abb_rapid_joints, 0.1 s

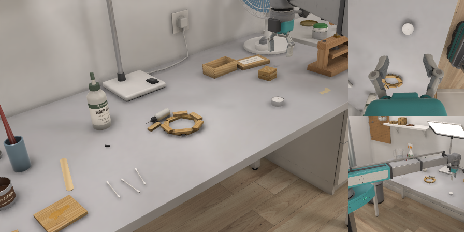R joints -64 218 218 0 -89 64, 452 824 170, 0 1 -100, 0 -100 -1, 56. Torso joints 616. Camera -417 108 581, 48 73 -48, 80 -59 -8
MoveAbsJ [-63.9,217.6,217.5,0.4,-89.4,63.9], vmax, fine, tool0;
g_MoveTo 55.8;
Set_torso [615.6];

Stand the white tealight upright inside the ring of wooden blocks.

Set_torso [587.7];
